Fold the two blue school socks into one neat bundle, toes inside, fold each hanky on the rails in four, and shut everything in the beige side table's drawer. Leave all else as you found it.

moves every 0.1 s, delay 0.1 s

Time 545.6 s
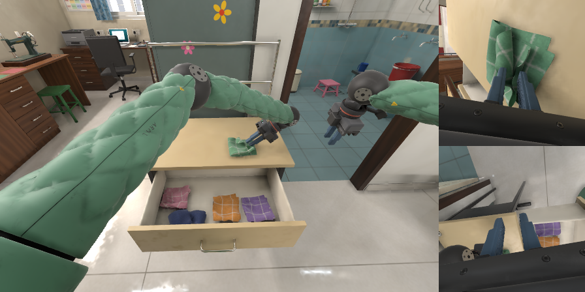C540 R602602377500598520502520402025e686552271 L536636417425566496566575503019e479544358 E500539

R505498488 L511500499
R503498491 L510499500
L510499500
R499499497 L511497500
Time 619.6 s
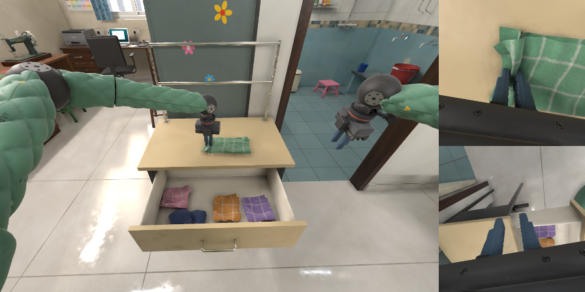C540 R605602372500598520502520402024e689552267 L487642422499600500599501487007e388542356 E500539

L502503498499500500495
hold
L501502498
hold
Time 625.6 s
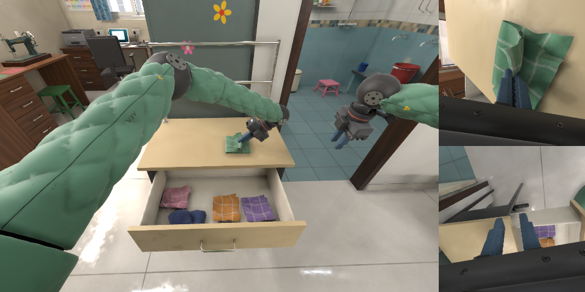C540 R604602372500598520502520402024e687552267 L525636419426567504567574497002e468539360 E500539

hold
hold
hold
hold
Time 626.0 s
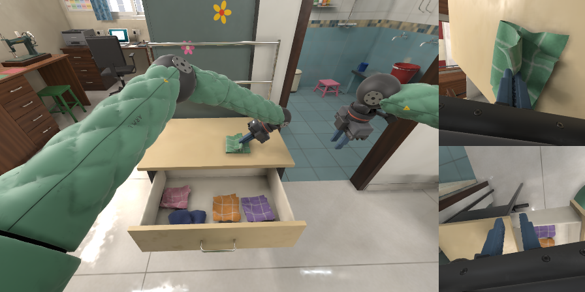C540 R604602372500598520502520402024e688552267 L525636419425566505566575497002e468539360 E500539

hold
L501498499500499500512
L502498498500499500517
L503498498500500500500
L504497499
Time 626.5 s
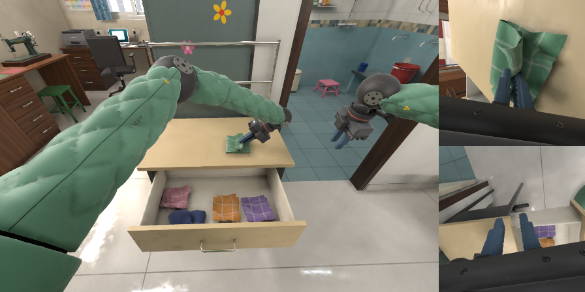C540 R604602372500598520502520402024e687552267 L526636419425566504566575497019e469539360 E500539

L506497499e515510497
L507498498e519510497
L508499498
L509500499
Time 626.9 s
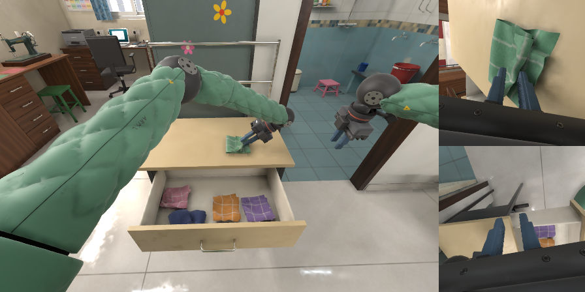C540 R604602372500598520502520402024e687552267 L529636419425566504566575497019e473540359 E500539

L510500498
L510500498
L510499498
L511499499
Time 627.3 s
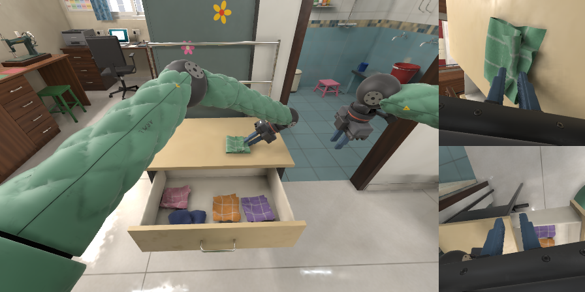C540 R604602372500598520502520402024e687552267 L534637418425566504566575497019e477542358 E500539

L511498499
L511498498
L512495498500500497500
L511491498500500493500
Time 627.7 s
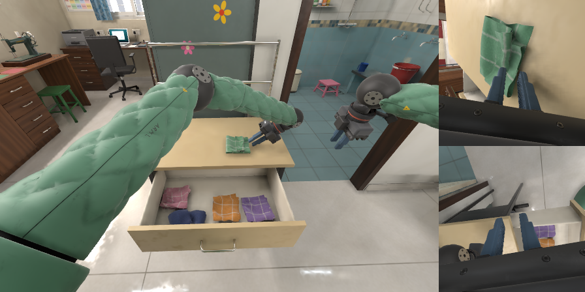C540 R604602372500598520502520402024e687552267 L539636418426567504567574497019e480544357 E500539

L507485499500500488500e495494502
L503481499499500486500
L500480499499500487500
L496486499499500490504
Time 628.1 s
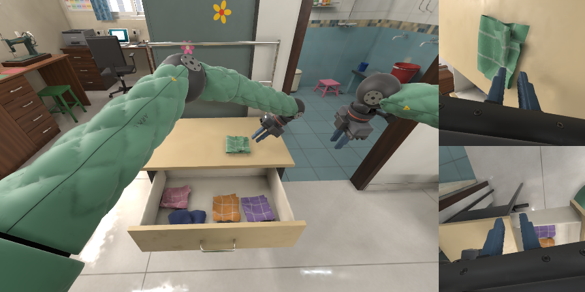C540 R604602372500598520502520402024e687552267 L542630418438579503579562496019e472537359 E500539

L492486500500500489500
L489484500500500486508
L485483500499500484500
L483485499499500483504e458495505
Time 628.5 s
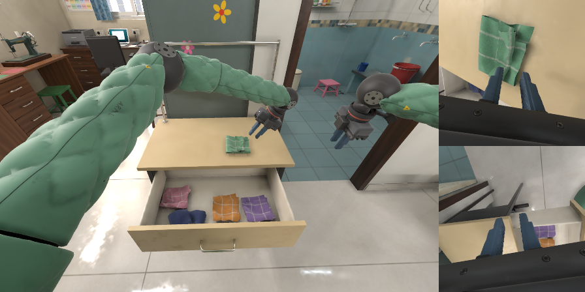C540 R604602372500598520502520402024e687552267 L538624418454589503589546495027e456531361 E500539

L481489499499500484500
L479493500499500484504
L477498500499500486500
L473499500499499488503
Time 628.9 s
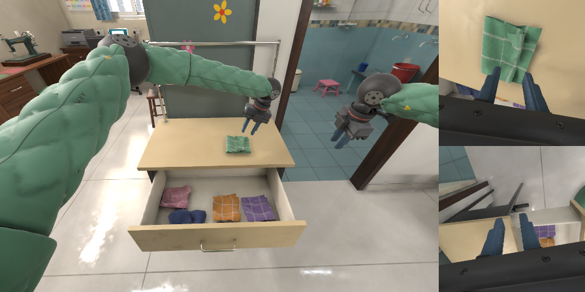C540 R604602372500598520502520402024e688552267 L530621419475597502597525495035e435529363 E500539

L470500500499499489500e458509499
L468500500500500488504e457510498
L466501500500500488500e455511496
L467503500499500490500
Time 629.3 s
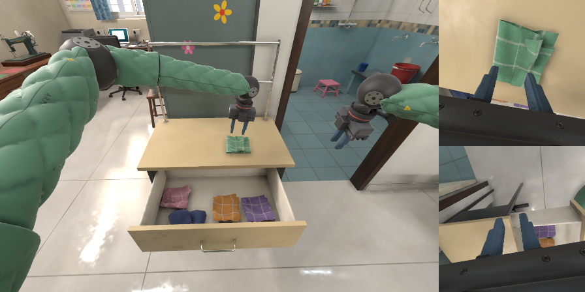C540 R604602372500598520502520402024e688552267 L517622419491600501599509495042e414531361 E500539

L473502500499500492500
L480502500500500494500
L489500499500500497500
hold
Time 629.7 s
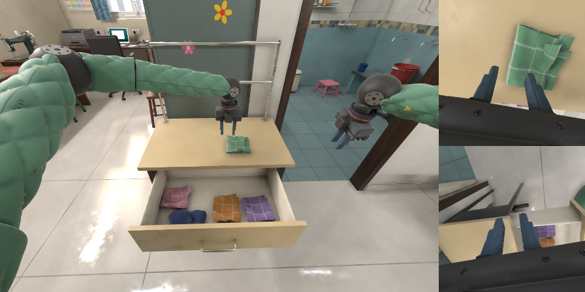C540 R605602372500598520502520402024e689552266 L509624419500600501600500495042e403534359 E500539

hold
hold
L501502498500500500495
L503505496500500500482
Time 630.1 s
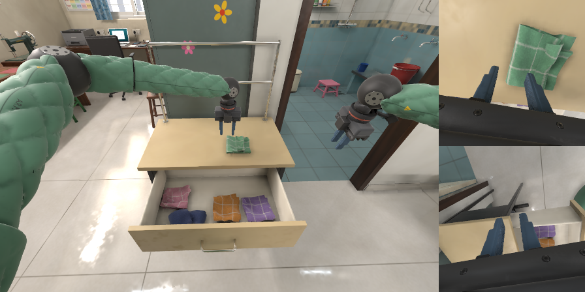C540 R604602372500598520502520402024e688552267 L509624419499600500600501495042e402534359 E500539

L505510494
L507512494500500500486
L508514494e514511505
L508515494500500500496e514512505
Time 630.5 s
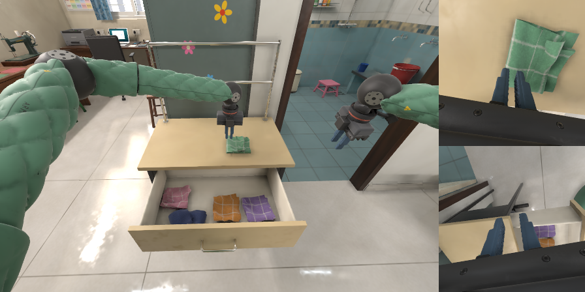C540 R604602372500598520502520402024e688552267 L512629417499600500600501495011e405537360 E500539

L506515495e513514505
L505516496500500499495e512516505
L505516497e511514504
L506514498
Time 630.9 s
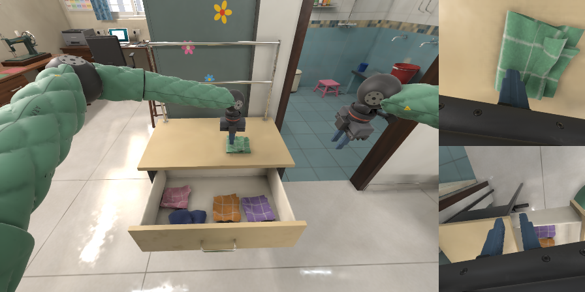C540 R604602372500598520502520402024e688552267 L515637416500600500600500495000e408540361 E500539

L507510498
L508506498
L510502499
L511499499
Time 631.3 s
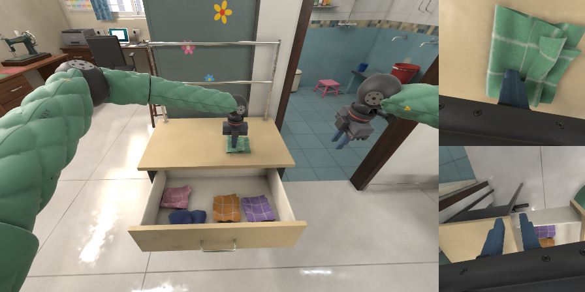C540 R604602372500598520502520402024e688552267 L519640416500600500600500495000e411543362 E500539

L512498499
L513498499
L513497499
L513496499
